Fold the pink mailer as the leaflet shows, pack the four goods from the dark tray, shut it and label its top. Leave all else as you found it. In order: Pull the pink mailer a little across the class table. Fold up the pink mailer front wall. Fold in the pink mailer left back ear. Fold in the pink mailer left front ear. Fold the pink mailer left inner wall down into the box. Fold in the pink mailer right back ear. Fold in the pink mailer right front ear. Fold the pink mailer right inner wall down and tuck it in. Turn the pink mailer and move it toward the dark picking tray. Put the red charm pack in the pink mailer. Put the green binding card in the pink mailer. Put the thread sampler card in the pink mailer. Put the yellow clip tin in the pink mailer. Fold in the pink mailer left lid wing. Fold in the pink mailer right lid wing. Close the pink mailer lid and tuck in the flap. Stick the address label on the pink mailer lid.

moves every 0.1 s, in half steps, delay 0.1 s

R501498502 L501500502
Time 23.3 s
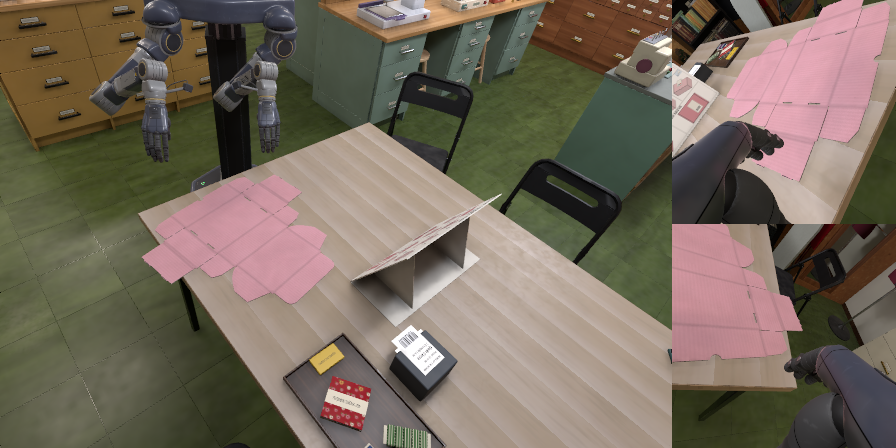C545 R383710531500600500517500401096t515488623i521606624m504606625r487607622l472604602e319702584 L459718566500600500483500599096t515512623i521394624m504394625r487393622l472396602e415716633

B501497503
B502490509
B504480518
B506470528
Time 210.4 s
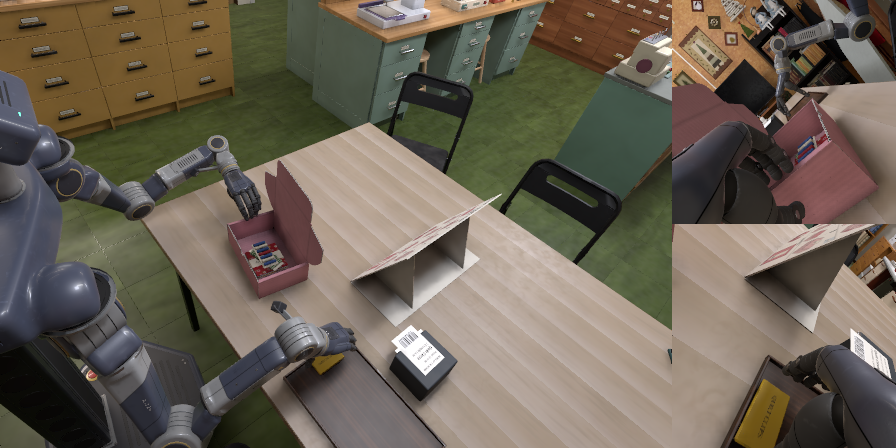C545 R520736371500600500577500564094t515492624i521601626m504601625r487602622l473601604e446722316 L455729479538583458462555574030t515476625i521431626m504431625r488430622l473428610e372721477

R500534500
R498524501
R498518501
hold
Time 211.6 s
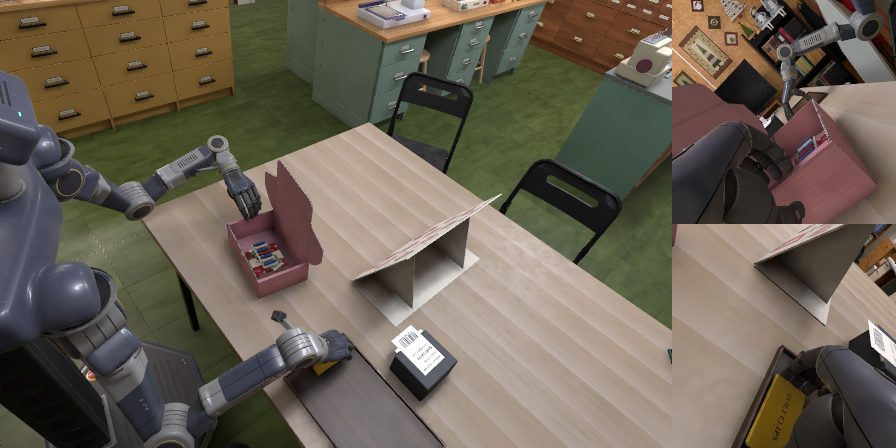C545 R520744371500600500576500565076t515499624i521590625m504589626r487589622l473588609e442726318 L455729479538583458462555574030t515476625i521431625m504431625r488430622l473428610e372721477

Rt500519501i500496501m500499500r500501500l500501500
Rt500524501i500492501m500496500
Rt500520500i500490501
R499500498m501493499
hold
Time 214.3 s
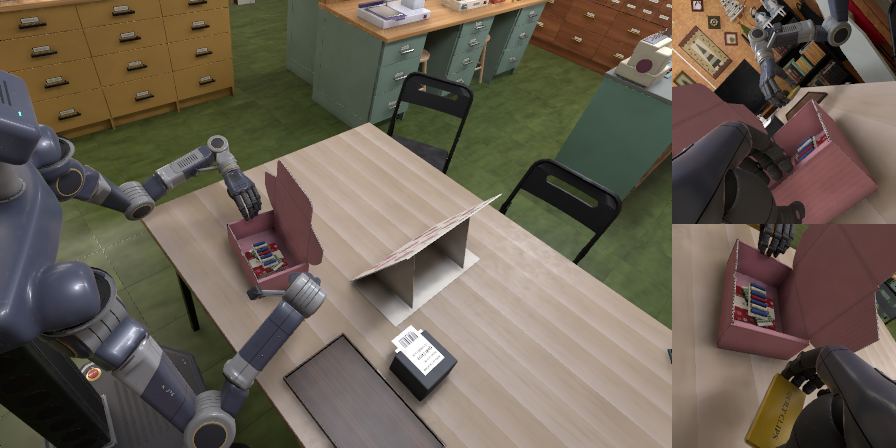C545 R498719395500600500494500600075t515502625i521592626m504592625r487592622l473588609e463711320 L455729479538583458462555574030t515476625i521431625m504431625r488430622l473428610e372721476

R451500576500464500500e529482544
R450500579502464499500e530480550
R451498581503468501500e526482556
R453498584501476502500 Lm501500500
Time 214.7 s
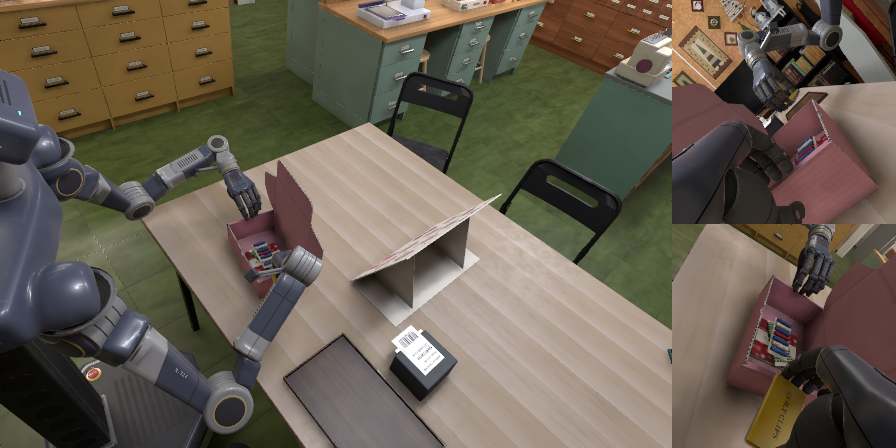C545 R488719411500600499467501594075t515502625i521592626m504592625r487592622l473588609e469707330 L455729479538583458462555574030t515476625i521431626m503431625r488430622l473428610e372721476

R456498587500484500500
R460500589502490499500
R462502593502494499500
R461504596502494499500
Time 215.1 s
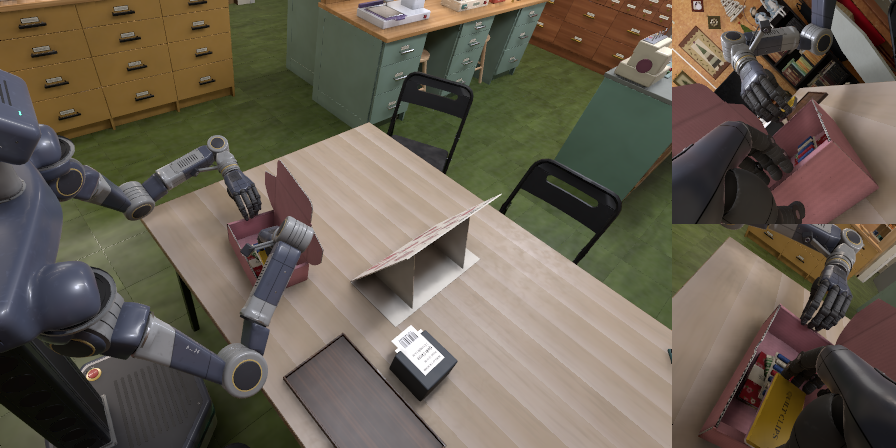C545 R478719431500600500453500589075t515502625i521592626m504592625r487592622l473588609e473703345 L455729479538583458462555574030t515476625i521431626m504431625r488430622l473428610e372721476

R469520581e501486560
R488546551500498500500
R500556522
R503546505t499518500i499490500m500493500r501497500
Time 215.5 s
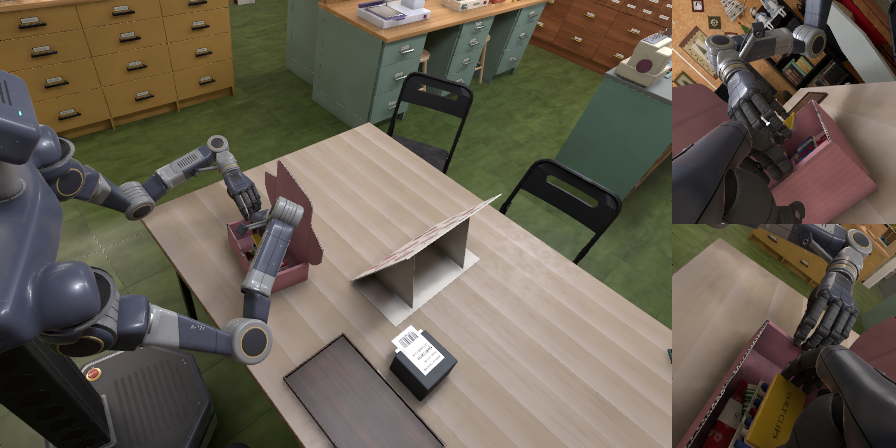C545 R472725448500600499450501587075t515502625i521592626m504592625r487592622l473588609e473701358 L454729479538583458462555574030t515476625i521430626m504430625r488430622l473428610e372721477

R499532498 Lm499500500
R499522498502500499500
R501516497
R501510497
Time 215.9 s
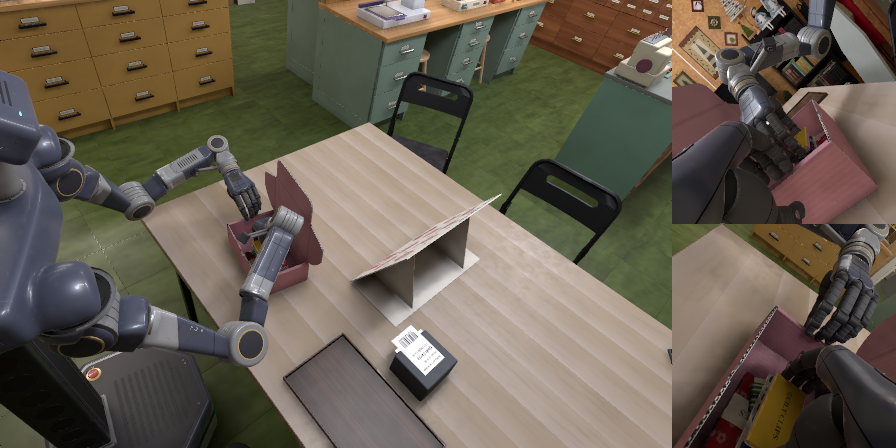C545 R472733449500600500450500587075t515502625i521592625m504592625r488591622l473588609e471704357 L455729479538583458462555574030t515476625i521431626m504431625r488430622l473428610e372721477

R499506498 Lm501500500
hold
Li501504499
hold
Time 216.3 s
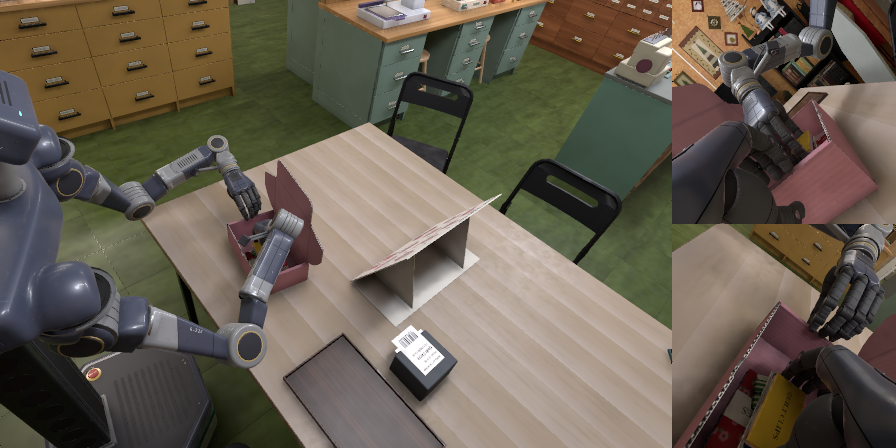C545 R472735449500600500450500587075t515502625i521592625m504592625r488591622l473588609e470705357 L455729479538583458462555574030t515476625i522431625m504431625r488430622l473428610e372721477

hold
Li500504499
hold
Lm499500500
R498500496 Li499504499
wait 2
Li500504500
Rt500514501i500493501m500495500r500498500 L497502499
Rt500505500i500498500m500498500r500499500 L496482504
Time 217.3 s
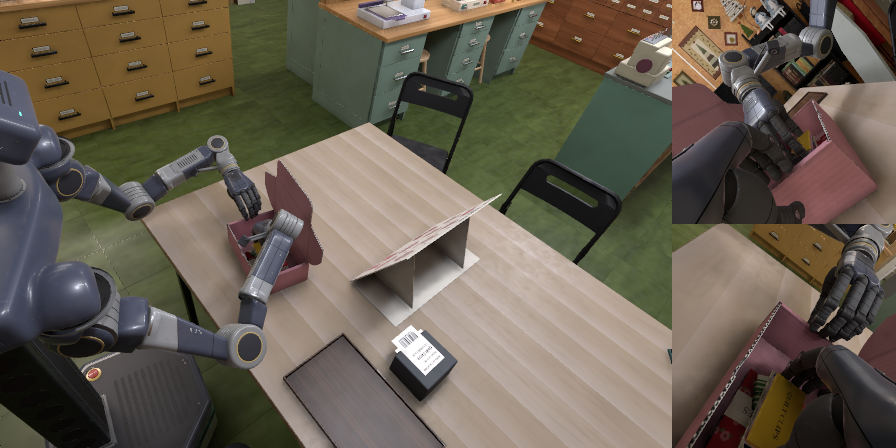C545 R472735449500600500450500587075t515502625i521592625m504592625r488591622l473588609e470706357 L455729479538583458462555574030t515476625i521431625m503430625r488430622l473428610e372721476

R500496500t500499500i500501500m500501500r500501500l500501500 L492460511499498503500t500504500i500499500m501496500r500495500l500496500
R499484498t500498500i500502500m500502500r500502500 L486458521490490507500t500508500i500491500m501492500r500492500l500492500
R499472498t500497500i500503500m500504500r500504500l500503499 L478468527480484514500t500507500i500490500e487492513
R499468498t500497500i500504500m500505500r500505500l500504499 L475476530478480518500i500493500m500496500
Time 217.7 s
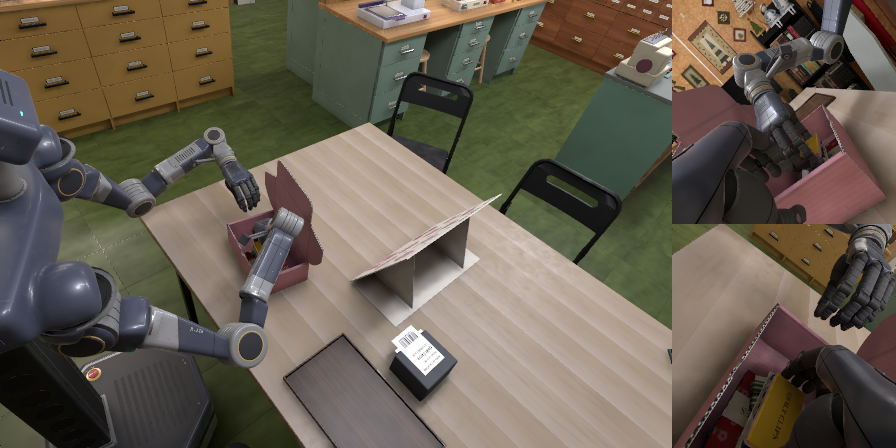C545 R472733449500600500450500587079t515499625i521594625m504593625r488593622l473589609e471705357 L452722483536582456455557569039t515481625i521428625m504425625r488425622l473422610e372720478

R497472499t500504500i500495500m500495500r500496500l500497500 L475478530476478519500
R498484496500502500500t500512500i500488500m500488500r500488500l500488500 L477476530476478519500
R500494496500506500500i500488500l500487501 L479478529476478519500
R500498496500508500500t500511500i500488500m500488500r500488500l500489500 L485480528478478518500
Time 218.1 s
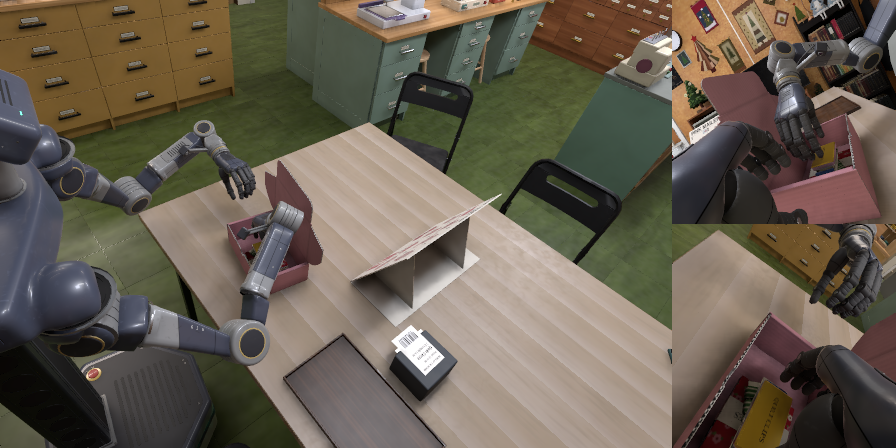C545 R472728449500600500451500587067t515505625i521587625m504587625r488587622l473582609e472703358 L447717489532578446437560549045t515483625i521423625m504423625r488422622l473420610e368720480

R500500496500508500500t500510500i500488500m500488500r500488500l500488500 L492484529479478520500
R500500496500508500500t500510500i500488500m500488500r500488500l500489500 L501486529477478521500
R500500496500508500500t500510500i500488500m500488500r500488500l500494500 L510490529476478519500
R500498496500508500500t500510500i500488500m500488500r500488500l500495500 L518494527478478518500
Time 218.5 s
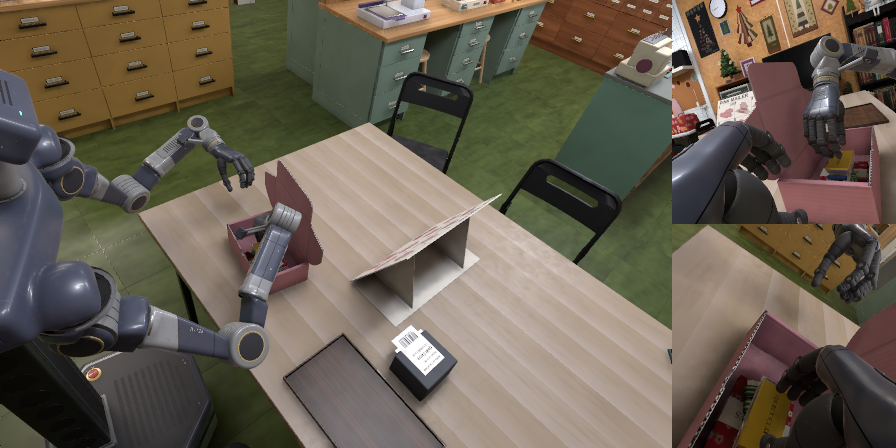C545 R472728448500600500457500590041t515517625i521573625m504573625r488573622l473568609e472704356 L446713496531572438422556526045t515483625i521423625m504423625r488422622l473420610e367719481

R500498496500508500500t500510500i500495500m500495500r500494500 L524494526478480518500
R500498496500508500500t500510500i500495500m500495500r500496500 L529496526476478519500
R500500496502506499500t500504499i500496499m500498499 L531498527476478519500
R499500494502506499500t500503500i500498500m500497500 L532498524478478518500
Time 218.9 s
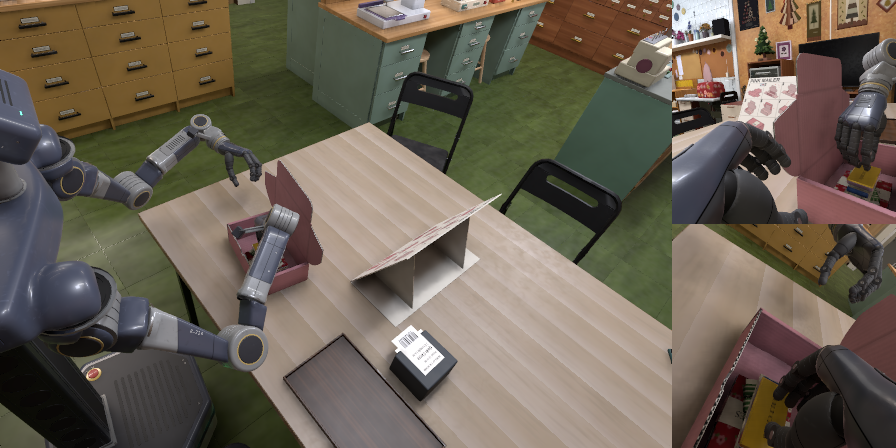C545 R473728448500600500463500593020t515529625i521564626m504564626r488564622l473565609e471705355 L452713502532564430411546502045t515483625i521423625m504423625r488422622l473420610e369717483

R499498494500508500500t500504499i500498500e503498492 L532496524478478518500
R500498496500508500500t501509498i500496499m500498500 L533496526478478518500
R501498497500508500500t500501500i499500500m501500500 L536498527478478518500
R498500496500508500500i500501500m500501500 L540500522478478518500
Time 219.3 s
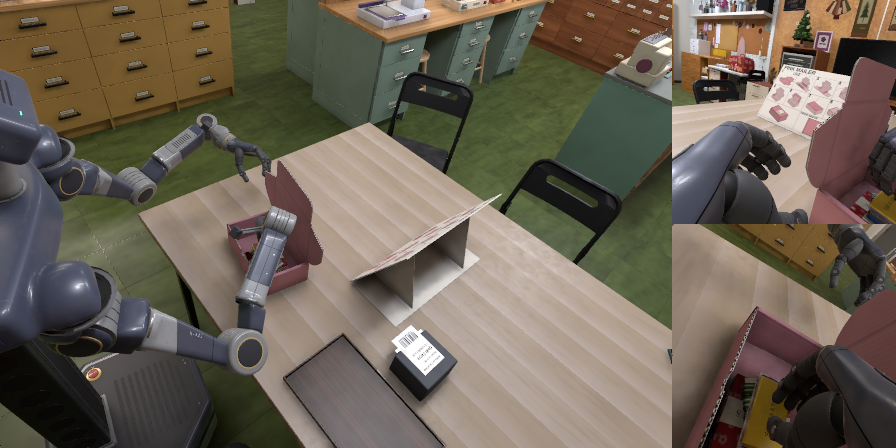C545 R473728447500600500468500595011t516535623i521560625m504562625r488563622l473565609e471705353 L460712508535556425407532480045t515483625i521423625m504423625r488422622l473420610e372714485

R498498496500506500500m500501500 L544504516479478520500
R500498496500506500500 L546508506479478520500e513492503
R502498495500508500500 L547512496478478518500e510498497
R499500494500508500500 L555516479479478517500
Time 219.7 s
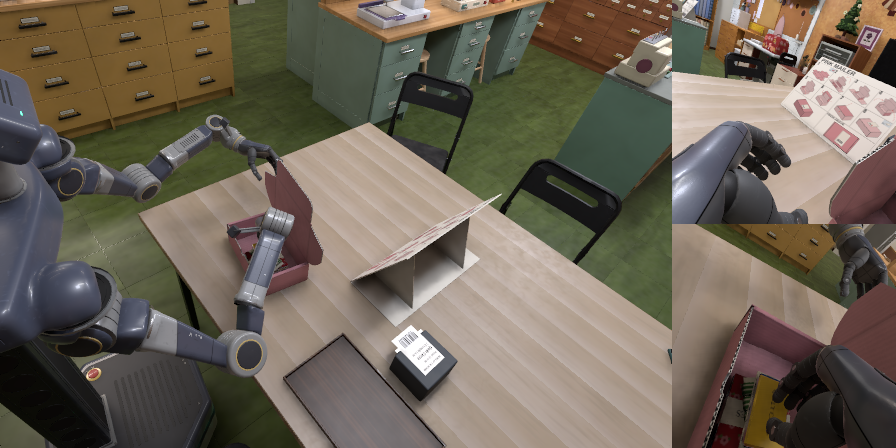C545 R473728447500600500473500596016t515532624i521562625m504563625r488563622l473565609e471706353 L470713512540548422409513461045t515483625i521423625m504423625r488422622l473420610e375712486

R499500494500508500500 L559520461480482514500
R500498496500508500500 L554522442488490508500
R500498496500508500500 L544522431
R498498496500506500500 L523514453
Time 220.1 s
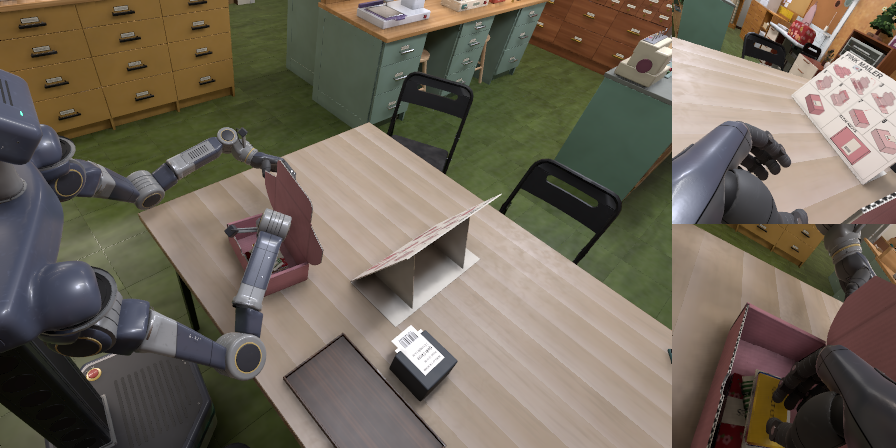C545 R473728446500600500479500598016t515532624i521562625m504563625r488563622l473565609e470707352 L483718502544542421413499451045t515483625i521423625m504423625r488422622l473420610e379714482

R498502496500506500500 L506502481
R499514498
R499524498
R499526498
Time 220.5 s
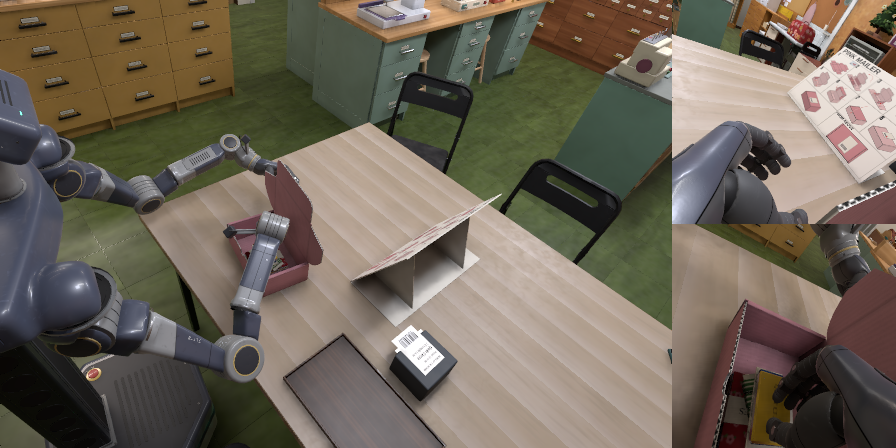C545 R473730446500600499483500598016t515532624i521562625m504563625r488563622l473565609e470708351 L485719498544542421413500451045t515483625i521423625m504423625r488422622l473420610e379717479

R499522498
R499514498
Ri500501500
hold
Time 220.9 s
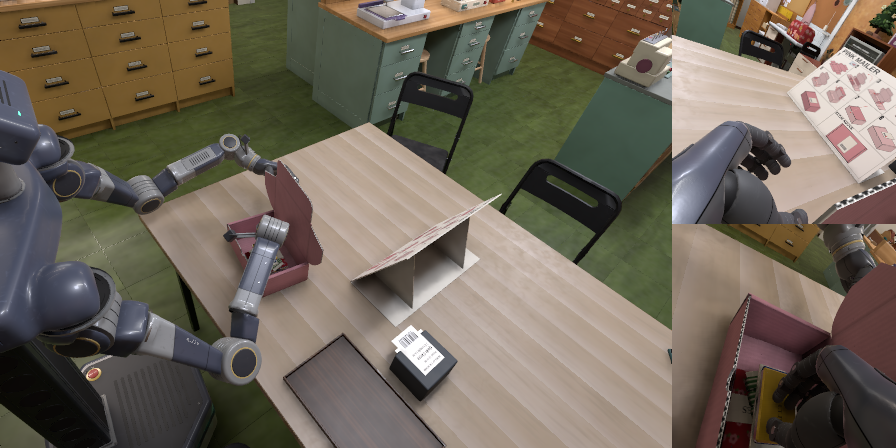C545 R473732446500600500483500599015t515532624i521562625m504563625r488563622l473565609e468709350 L484719498544542421413500451045t515483625i521423625m504423625r488422622l473420610e379717479

R499512498500500500500 L500500500
hold
Ri500501501
Rt500499501
L502500499
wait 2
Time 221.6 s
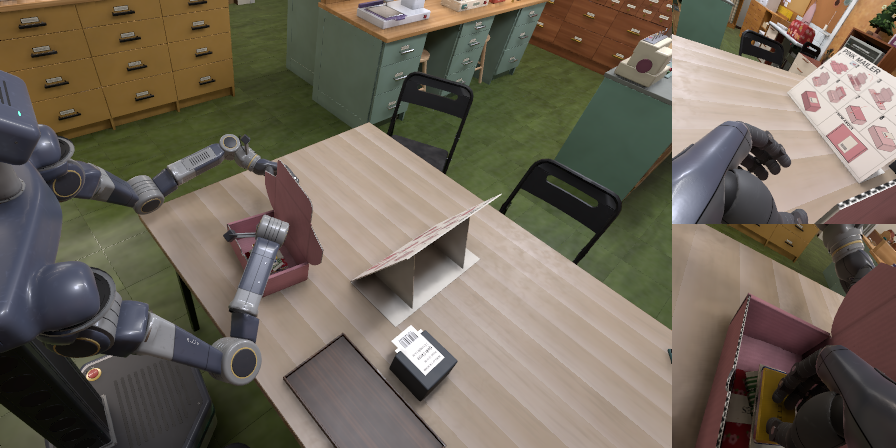C545 R473732446500600500483500599015t515532624i521561625m504563625r488563622l473565609e468710350 L485719498544542421413500451045t515483625i521423625m504423625r488422622l473420610e379717479

hold
Ri500502500 L484498504500498500500
Rt500498500 L470496506
L466498499
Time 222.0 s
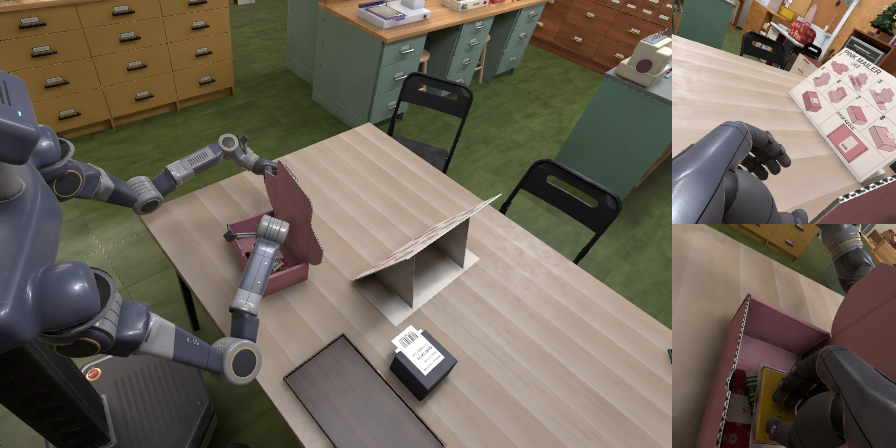C545 R473732446500600500483500599015t515532624i521562625m504563625r488563622l473565609e468709350 L482719498545542421413500450045t515483625i521423625m504423625r488422622l473420610e378717479

Rt499498500 L468498489
L470498481
R498512496t499498501 L474498475
L480498470t500502500
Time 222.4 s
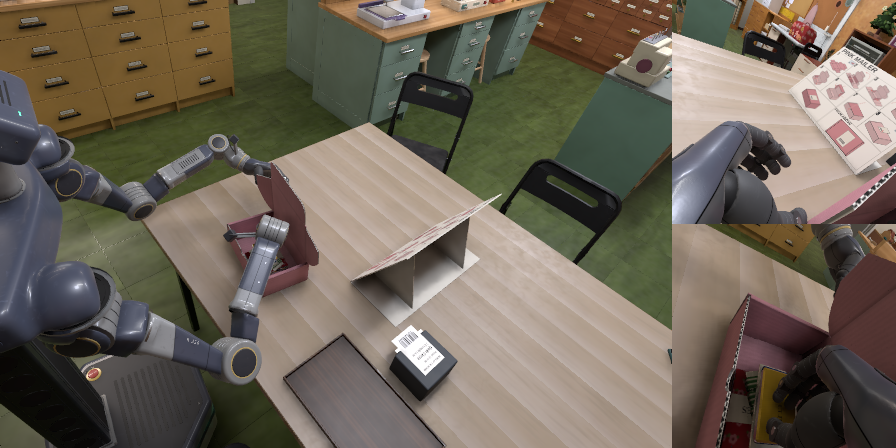C545 R473732446500600500483500599016t515532624i521562625m504562625r488563622l473565609e468710350 L476719496545542422413500450043t514482624i521423625m504423625r488422622l473420610e373721476

Ri500502501 L486498467t501504500
L493498463t502506500e487512487
L500498460i500501500m500501500r500501500l500502500
L505498462t504507501
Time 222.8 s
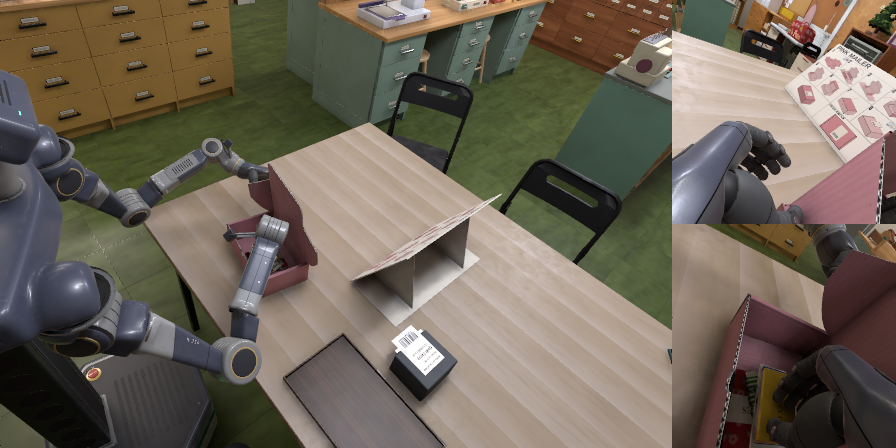C545 R473732446500600500483500599016t515532624i521562625m504563625r488563622l473565609e468710350 L473719490545542422414500450041t512479623i521423625m504423625r488422622l473420610e370725472

Rt500497501 L507500465t504503501i500503500m500503500r500503500
L509500469t503497500i500501500m500501500l500502500
L512500471t502490499i500504500m500502500r500505500l500505500
L512500476t502483497i500507499m500503499
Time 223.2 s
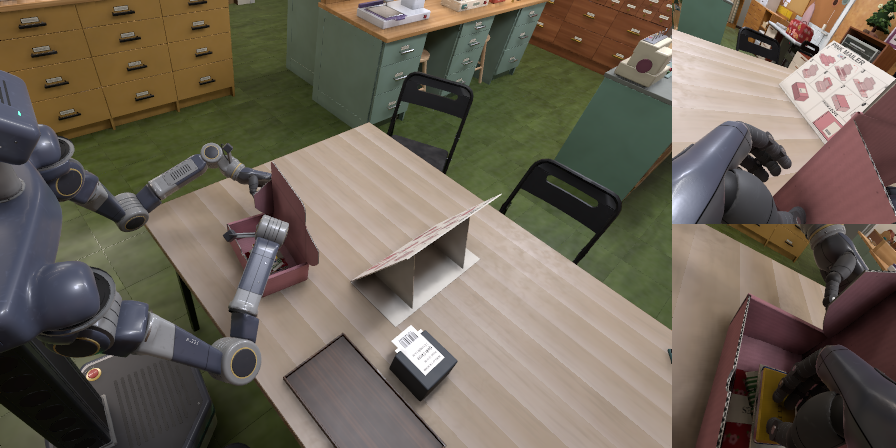C545 R473732446500600500483500599015t515532624i521562625m504563625r488563622l473565609e468710350 L474718484545542421413500450039t514480624i521425625m504425625r488425622l473423610e369727469

L513502480t502484497i500508499m500504499r500504500l500504500
L513502482t501487497i500507499m500505499r500504500l500504500
L513500487t500498500i500501500m500502500
L513500489t499503501m500502500r500504500l500504500
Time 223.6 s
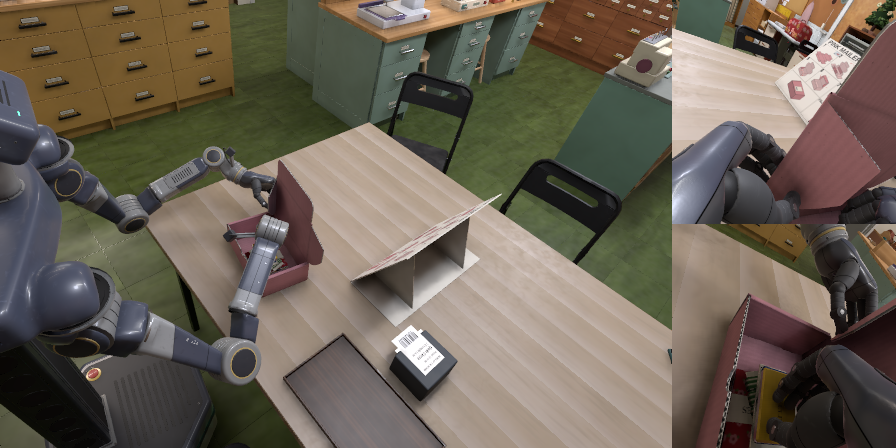C545 R473732446500600500483500599015t515532624i521562625m504563625r488563622l473565609e468710350 L477719480545542421413500450019t516466621i521433624m504430624r488430622l473428610e370727468

Ri500503500 L511500490i500500501r500504500l499504500
Rt500496500 L511500490t500501501
L510500493i500501500
L509500496t501498500m500501500r500501500l500501500
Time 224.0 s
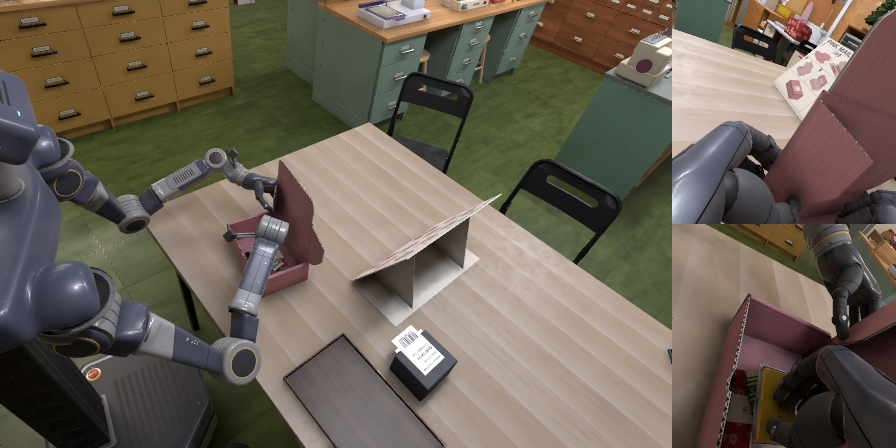C545 R473732446500600500483500599016t515532624i521563625m504562625r488563622l473565609e468710350 L479719478545542421413500450023t515470623i521433625m504431624r488435622l472433610e371727468

Rt500498501 L509500496i500501499m500502500r500501500l500501500
Rt501504500i500499500m500499500 Lt501498500i500501500
Rt501508498i500497499m500498499
Rt501510497i500495499 Lt501498500
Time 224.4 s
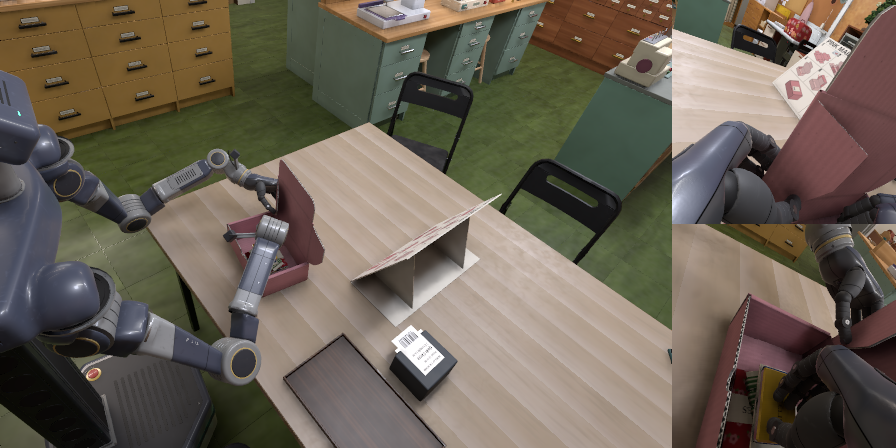C545 R473732446500600500483500599015t515532624i521563625m504562625r488563622l473565609e468710350 L480719478545542421413500450021t515469623i521434625m504433624r488436622l472433610e371727468

Rt501508498i500496499 Lt501497500i500501500r500501500l500501500
Rt500503499i500499500 Lm500501501l500502500
Rt499491503i500504502m500502502 Li500501500r500501500
Rm500503502 L500498496t501497499i500501500m500502500r500501500
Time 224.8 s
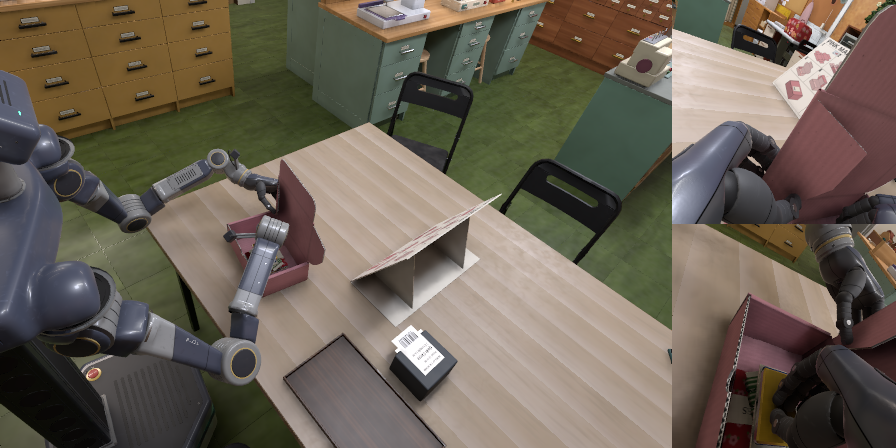C545 R473733446500600501483499599004t516540622i521558624m504560624r488563622l473565609e468710350 L480719478545542421413500450019t515468623i521435625m504433625r488437622l472435610e371727468

Ri500505502m500504502 Lt501496500i500502500r500502500l500501500
Rt499491502i500506502 Ll500501500
Rt499491502m500504502 Lt501497500m500501500l500501500
Rt499490502i501506502 Lt501495499i500502500m500502500r500502500l500502500
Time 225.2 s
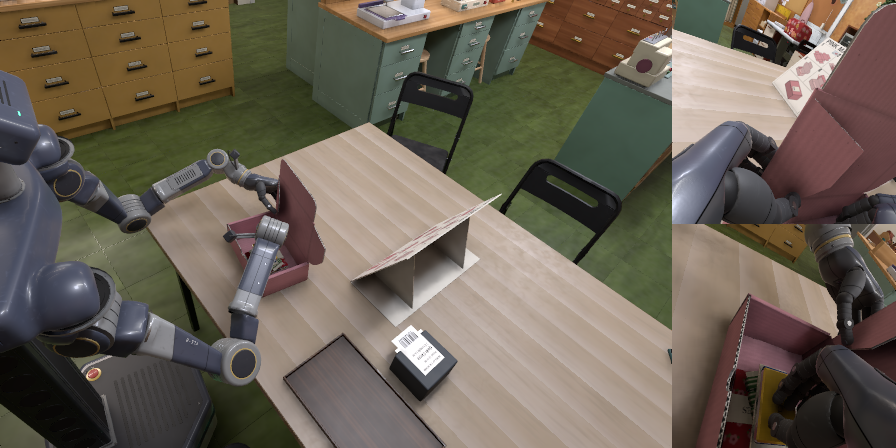C545 R473732446500600501483499599010t515536623i521560625m504562625r488563622l473565609e468710350 L480718478545542421413500450016t515466624i521436625m504435625r488438622l472436610e371727468

Ri501506502 Lt501494498i500503499m500503500
Rt500492502i501506502 Lt501493498i500504499r500502500l500502500
Rt500492502 Lt501492498i500505499m500502500r500502499
Ri500506501 Lt501492498m500502500r500503499
